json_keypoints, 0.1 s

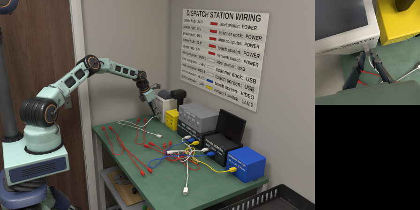R 726 327 59, 41 0 -91, 0 -100 0, 22. Base. Camera -63 -1112 730, 45 82 -35, 88 -48 1
{"arm": {"points": [676.4, 327.8, 168.4, 726.1, 348.3, 59.1, 726.0, 306.4, 59.2]}, "base": [0.0, 0.0, 0.000]}

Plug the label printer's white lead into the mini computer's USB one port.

{"arm": {"points": [666.3, 326.5, 183.9, 716.2, 346.4, 74.6, 715.7, 304.6, 74.7]}}
